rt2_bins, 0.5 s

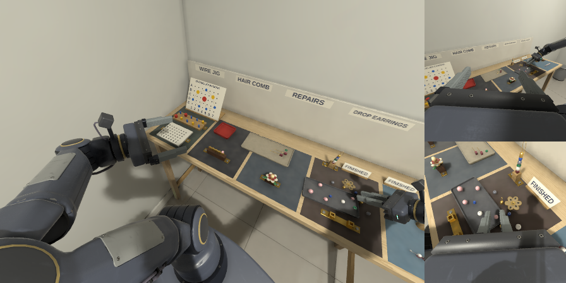R 618 -146 53, 16 73 -67, 98 -21 0, 20. L 185 367 320, 95 -30 -11, -31 -94 -12, 110. Base. Camera 28 57 645, 48 49 -73, 71 -70 0

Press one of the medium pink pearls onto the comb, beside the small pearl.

0 128 129 128 128 128 128 208 128 128 128 128 128 128 0 128 128 128
